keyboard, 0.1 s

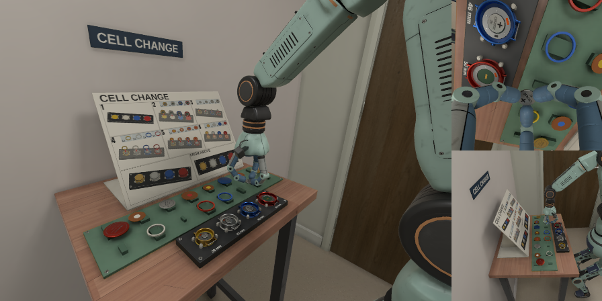R 76 271 539, -1 100 1, -54 -1 84, 18, tips 0 -18 133, 16 8 133, -14 8 133. Base. Camera 1179, 1 31 95, 100 -3 0

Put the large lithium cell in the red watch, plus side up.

> d3 r1 s3 q8 x15
